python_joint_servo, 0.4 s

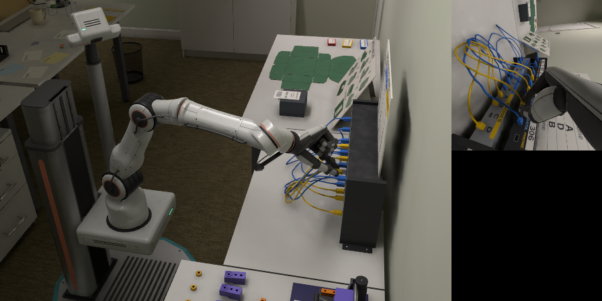R joints 15 21 72 38 74 -159, 798 -6 201, 76 2 -65, 0 100 4, 0, tips 22 52 177, 22 82 179, 10 64 89, -14 61 79, -31 60 72. Torso joints 237. Base. Camera 818 -1356 1144, -22 81 -55, 97 24 -3
arm.servo_j([0.259, 0.360, 1.262, 0.660, 1.289, -2.772])
arm.gripper.move(0.000)
arm.move_thumb(0.022, 0.052, 0.177)
arm.move_index(0.022, 0.082, 0.179)
arm.move_middle(0.010, 0.064, 0.089)
arm.move_ring(-0.014, 0.061, 0.079)
arm.move_little(-0.031, 0.060, 0.072)
torso.move(0.237)
base.move(0.000, 0.000, 0.000)

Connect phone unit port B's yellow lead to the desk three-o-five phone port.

arm.servo_j([0.255, 0.378, 1.237, 0.657, 1.288, -2.765])
arm.move_thumb(0.024, 0.062, 0.174)
arm.move_index(0.024, 0.072, 0.176)
arm.move_middle(0.009, 0.063, 0.089)
arm.move_little(-0.031, 0.060, 0.073)
